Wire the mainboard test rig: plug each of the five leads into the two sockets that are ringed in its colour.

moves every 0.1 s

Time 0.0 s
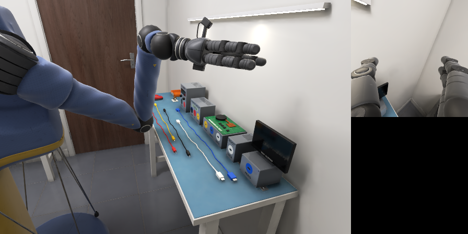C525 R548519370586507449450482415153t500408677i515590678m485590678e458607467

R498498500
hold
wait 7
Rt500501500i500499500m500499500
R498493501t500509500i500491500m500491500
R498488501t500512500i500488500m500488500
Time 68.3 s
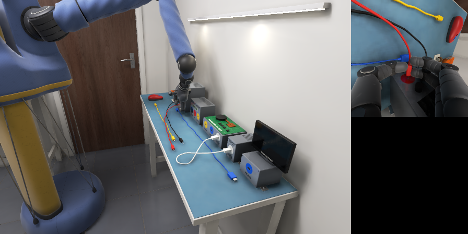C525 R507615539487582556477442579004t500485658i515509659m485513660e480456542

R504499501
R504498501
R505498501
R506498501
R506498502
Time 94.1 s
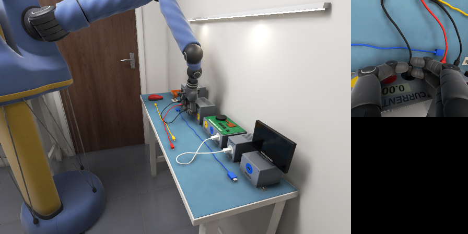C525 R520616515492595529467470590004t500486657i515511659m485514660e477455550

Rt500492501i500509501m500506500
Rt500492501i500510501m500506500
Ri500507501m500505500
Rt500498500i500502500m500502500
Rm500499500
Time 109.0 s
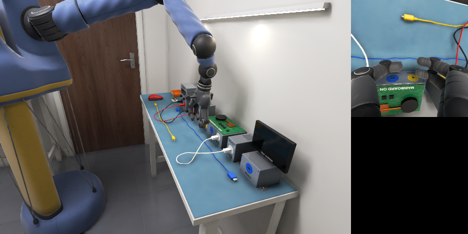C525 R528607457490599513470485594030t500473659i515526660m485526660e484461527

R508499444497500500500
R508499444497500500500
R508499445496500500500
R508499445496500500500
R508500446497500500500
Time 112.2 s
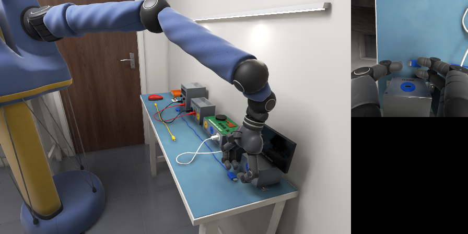C525 R553616381483598495471500596030t500473659i515526660m485526660e481491452

R507513502
R501511502
R498508502
R496506501
R495504501
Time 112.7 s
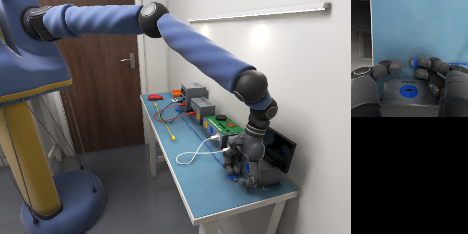C525 R555623381482598494471500596030t500473659i515525660m485526660e480495450

R494502500
R494502499
R491501498i500501502
R488501497
R484501496i500502503
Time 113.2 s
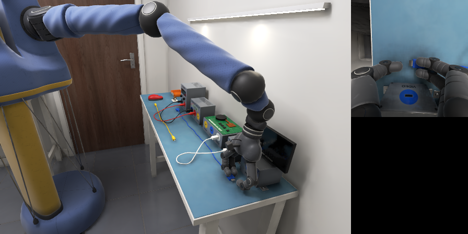C525 R552623380482598495471500596029t500473659i515523658m485526660e480495451

R481500496m500500501
R481500495i500504504
R483500496i500505504
R489498497500503500500i500505504
R494496499500508499500i500505504m500499500
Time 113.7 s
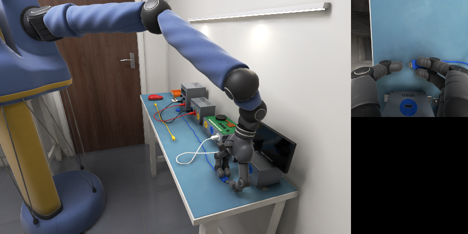C525 R546622378482598495474500597030t500473659i515526660m485526661e482492454

R496492499499512499500
R497489500499515498500
R498487501499517498500i500500499e496502488
R497486501499518498500i500498498e497501489
R497487501498518498500
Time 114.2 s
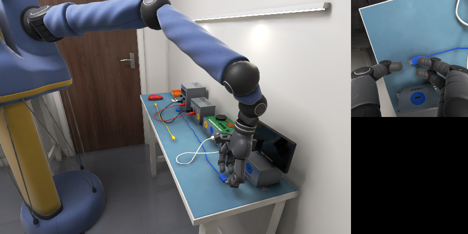C525 R546617378485599498503503600031t500473659i515527661m485525660e481488454

R497488502499518498500
R496490502499518498500i500499499
R496491503499519498500
R497492504499519498500
R496494505499518498500
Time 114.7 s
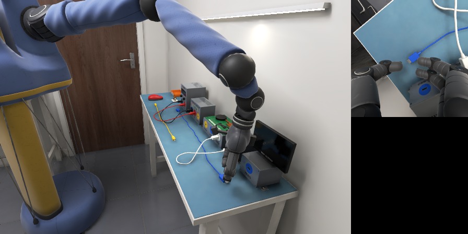C525 R545613380488599500537504593030t500473659i515526660m485525660e481481455

R496496505499518498500
R496497506499518498500
R496498506499518498500
R497499506499518498500
R496500506499518498500
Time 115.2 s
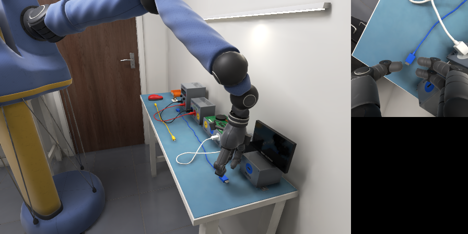C525 R544613383492600502565504576030t500473659i515526660m485525660e481475457

R496501506498518498500
R496502505498518498500
R496503504499518498500
R496504503499518498500
R497504503499518498500
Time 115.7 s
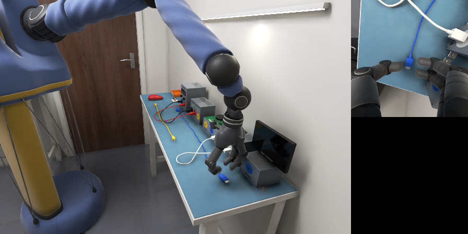C525 R543615385496600501587503550030t500473659i515526660m485525660e480470459

R497504503499517498500
R497504502499515498500
R498504501499511498500
R498503500499508499500
hold
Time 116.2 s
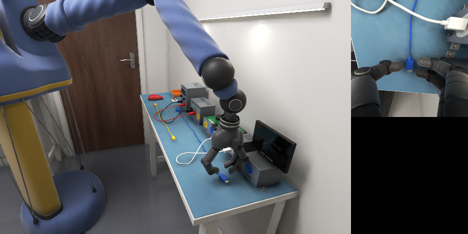C525 R542618386499600500595501530030t500473659i515526660m485525660e480468458

hold
R498498500500500499500
hold
R499498500500500500500
R499498500
